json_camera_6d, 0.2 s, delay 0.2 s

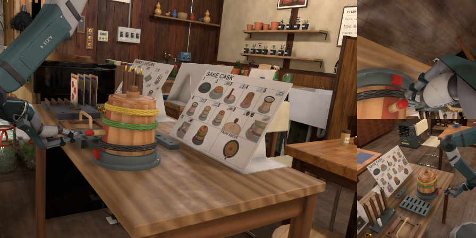R -276 42 858, 83 0 56, -38 73 57, 0, tips 14 50 122, 23 48 125, 4 51 124. Base. Camera 323, 9 -98 -20
{"arm": {"position": [-0.276, 0.042, 0.858], "rotation": [0.408, 0.683, -0.606, -0.383, 0.731, 0.565], "gripper": 0.000, "thumb": [0.014, 0.050, 0.122], "index": [0.023, 0.048, 0.125], "middle": [0.004, 0.051, 0.124]}, "base": [0.000, 0.000, 0.000]}

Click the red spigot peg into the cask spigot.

{"arm": {"position": [-0.278, 0.043, 0.856], "rotation": [0.404, 0.690, -0.601, -0.384, 0.724, 0.573], "gripper": 0.000, "thumb": [0.019, 0.072, 0.110], "index": [0.020, 0.033, 0.117], "middle": [0.005, 0.044, 0.120]}, "base": [0.000, 0.000, 0.000]}
